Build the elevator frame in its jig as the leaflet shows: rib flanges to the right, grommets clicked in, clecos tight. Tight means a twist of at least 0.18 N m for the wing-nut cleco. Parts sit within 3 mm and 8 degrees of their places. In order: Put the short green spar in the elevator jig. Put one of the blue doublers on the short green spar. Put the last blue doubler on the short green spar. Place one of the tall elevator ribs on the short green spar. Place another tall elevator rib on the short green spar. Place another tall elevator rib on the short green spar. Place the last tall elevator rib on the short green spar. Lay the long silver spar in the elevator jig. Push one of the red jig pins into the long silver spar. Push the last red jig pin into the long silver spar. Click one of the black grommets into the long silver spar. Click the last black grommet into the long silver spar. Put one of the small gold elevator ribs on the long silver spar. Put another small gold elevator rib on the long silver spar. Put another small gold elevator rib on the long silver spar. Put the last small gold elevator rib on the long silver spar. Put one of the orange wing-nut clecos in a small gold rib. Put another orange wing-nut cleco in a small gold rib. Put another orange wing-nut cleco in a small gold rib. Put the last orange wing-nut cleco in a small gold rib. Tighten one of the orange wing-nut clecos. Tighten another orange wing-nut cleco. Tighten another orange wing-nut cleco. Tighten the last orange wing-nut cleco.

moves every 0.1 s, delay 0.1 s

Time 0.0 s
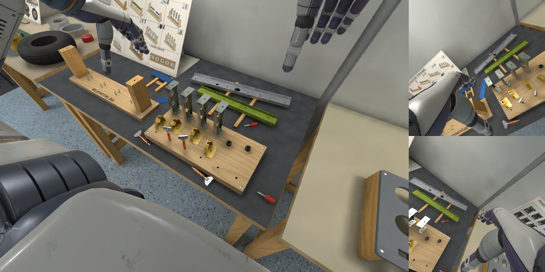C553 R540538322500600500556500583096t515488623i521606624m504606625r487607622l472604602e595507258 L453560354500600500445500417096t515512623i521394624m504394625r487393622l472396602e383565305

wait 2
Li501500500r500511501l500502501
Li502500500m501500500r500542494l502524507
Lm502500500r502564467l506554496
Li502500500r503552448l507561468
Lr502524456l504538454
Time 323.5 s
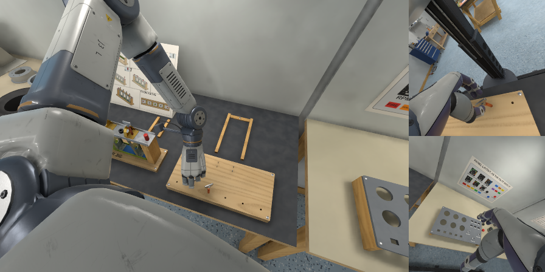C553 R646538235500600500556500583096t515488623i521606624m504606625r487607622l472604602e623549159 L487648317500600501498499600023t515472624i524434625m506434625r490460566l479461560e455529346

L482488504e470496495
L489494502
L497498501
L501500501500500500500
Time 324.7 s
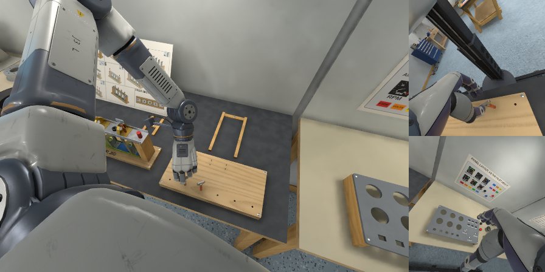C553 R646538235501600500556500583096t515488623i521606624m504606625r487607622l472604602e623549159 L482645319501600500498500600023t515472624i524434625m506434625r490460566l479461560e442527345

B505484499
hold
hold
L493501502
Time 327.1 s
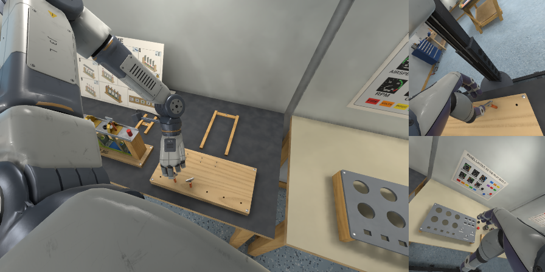C553 R646538235500600500556500583096t515488623i521606624m504606625r487607622l472604602e624549159 L472642322500600500497500600023t515472624i524434625m506434625r490460566l479461560e431527341

hold
hold
hold
L500509500
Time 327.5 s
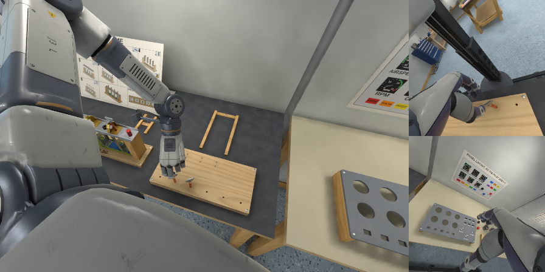C553 R646539235500600500556500583096t515488623i521606624m504606625r487607622l472604602e623549159 L472642322500600500497500600023t515472624i524434625m506434625r490460566l479461560e430527341

L500517499
L500520500
L501519500e509512506
L501516500e512509506
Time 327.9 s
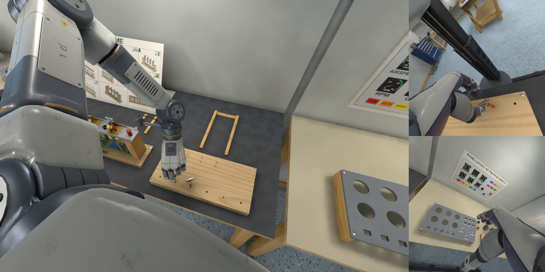C553 R646539235500600500556500583096t515488623i521606624m504606625r487607622l472604602e623549159 L472649322500600500497500600023t515472624i524434625m506434625r490460566l479461560e432532343

L500513500
L500507500
hold
L500500500
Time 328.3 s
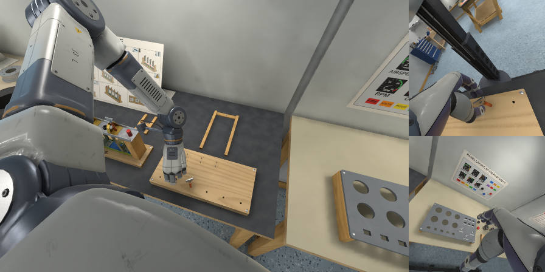C553 R646539235500600500556500583096t515488623i521606624m504606625r487607622l472604602e623549159 L472654322500600500497500600023t515472624i524434625m506434625r490460566l479461560e435535345

Lt500495500i500505500m500505500
hold
Lt500495500i500505500m500505500
Lt500495500i500505500m500505500
Lt500495500i500505500m500505500
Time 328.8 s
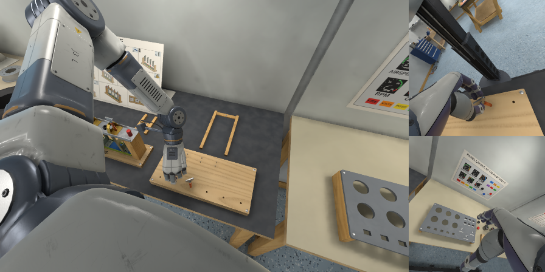C553 R646539235500600500556500583096t515488623i521606624m504606625r487607622l472604602e623549159 L472654322500600500497500600013t515468625i524439625m506439625r490460566l479461560e435535345

Lt500495500i500505500m500505500
Lt500495500i500505500m500505500
Lt500500499i500505500m500505500
Lt500496498i499502499m500501499
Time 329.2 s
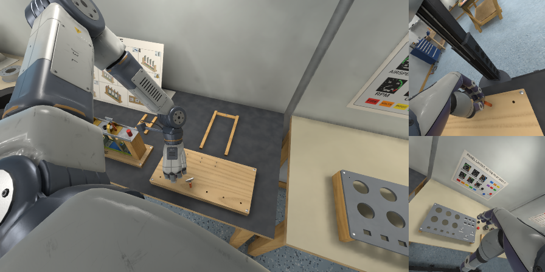C553 R646539235500600500556500583096t515488623i521606624m504606625r487607622l472604602e623549159 L472654322500600500497500600004t515463625i524444626m506444626r490460566l479461560e435535345

Lt501490496i498503498m500502498r500500498l500500498
Lt502483495i498504498m500504497r500500497
Li499506498m500506497l500500497
Lt501489497r500500497
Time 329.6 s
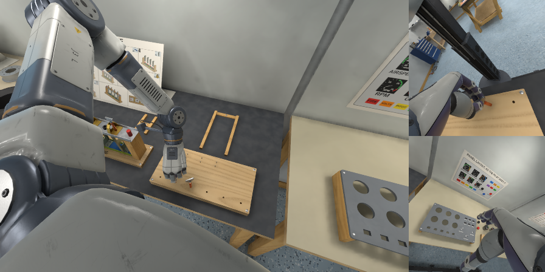C553 R646539235500600500556500583096t515488623i521606624m504606625r487607622l472604602e623549159 L472654322500600500497500600001t515461623i523445625m506445625r490460564l479461558e435535345

Lt501489496i498508497m499507497r500500497l501500498
Lr500500497l501499498
Lr500500497l501499498
Li499507497l500500498
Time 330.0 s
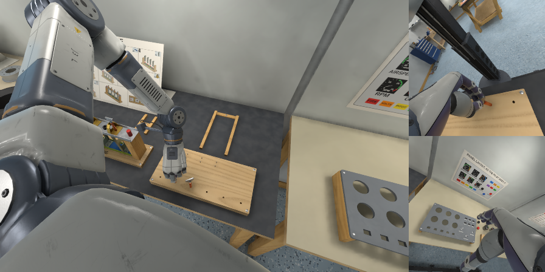C553 R646539235500600500556500583096t515488623i521606624m504606625r487607622l472604602e623549159 L472654322500600500497500600000t515460624i523445625m506445625r490460561l479460555e435535345

Lr500499497l500500498
L500499500
L500494500l500499498
L499488500
L494484503500495500500m500507496r499499499
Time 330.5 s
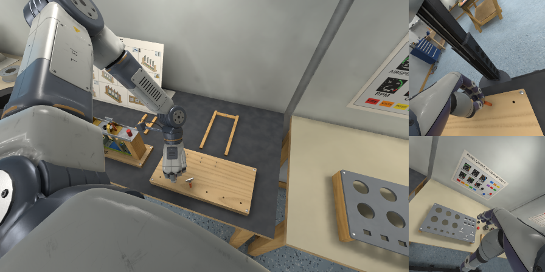C553 R646539235500600500556500583096t515488623i521606624m504606625r487607622l472604602e623549158 L472653322500600500497500600000t515460624i524445625m506445625r491459558l479460552e435534345

L488481506500489500500
L481479509500482500500l500499499e462485480
L475479512500478500500m499506497r500499499e450490472
L473478513500475501500e440496464
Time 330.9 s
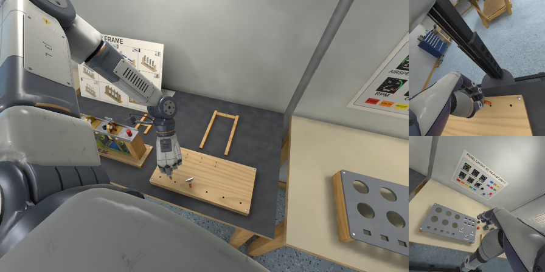C553 R646539235500600500556500583096t515488623i521606624m504606625r487607622l472604602e623549159 L467645324500600500482500598000t515460624i524446625m507446625r490458557l479459551e423529339

L473478513500474501500e449495463
L473478513500473500500e464486465
L472477514500473500500
L472476514500473501500e481477467
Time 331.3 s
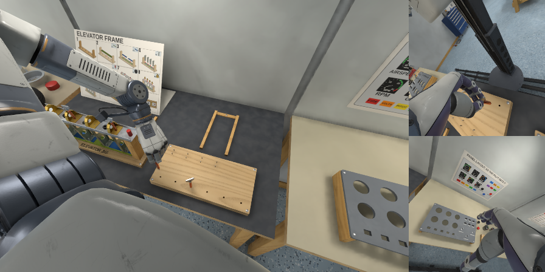C553 R646538235500600500556500583096t515488623i521606624m504606625r487607622l472604602e624549159 L456635330500600500446500584000t515460624i524446625m506446625r490458556l478458551e403526324

L472476514500473501500e482480466
L471477514500473501500e482484465
L471477514500473501500e483487465
L471477514500473500500e485489465
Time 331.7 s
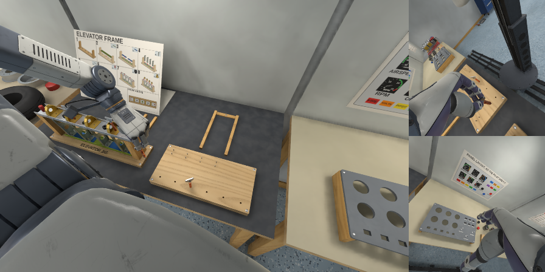C553 R646539235500600500556500583096t515488623i521606624m504606625r487607622l472604602e623549159 L443625336500600500417500556000t515460624i524446625m506446625r490458556l478458551e394517309

L471477514500473500500e486491464
L472477514500473500500e488493465
L472476515500473501500e489495466
L472476514500473501500e490497466
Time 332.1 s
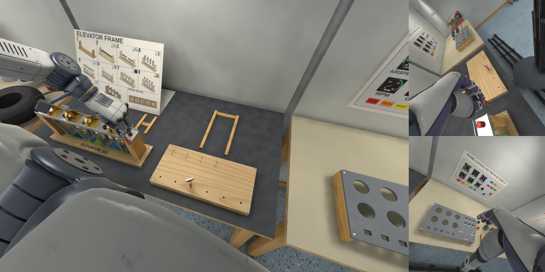C553 R646538235500600500556500583096t515488623i521606624m504606625r487607622l472604602e624549159 L431615342500600500402500519000t515460624i524446625m506446625r490458556l478458551e388513294

L471477514500473500500e491498467
L471477514500473500500e492500469
L472477514500473500500e494500471
L471477515500473501500e495500473
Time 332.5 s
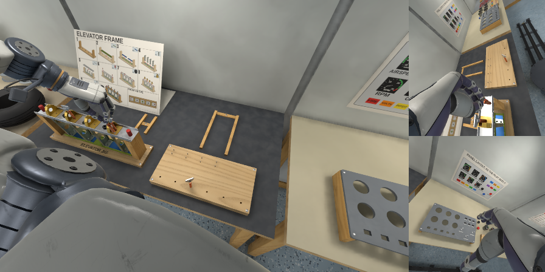C553 R646538235500600500556500583096t515488623i521606624m504606625r487607622l472604602e624549159 L419605348500600499402500479000t515460624i524446625m506446625r490458556l478458551e384512280

L472477515500473501500e497500476
L472478515500473500500e498500480
L474480515501474500500e499499484
L483487511501483500500e500499491
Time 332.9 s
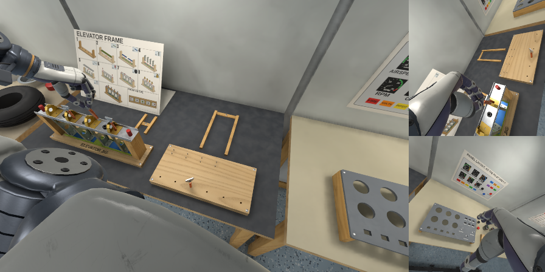C553 R646539235500600500556500583096t515488623i521606624m504606625r487607622l472604602e624549159 L407595354500600499419500442000t515460624i524446625m506446625r490458556l478458551e382513270

L493494505
hold
hold
hold
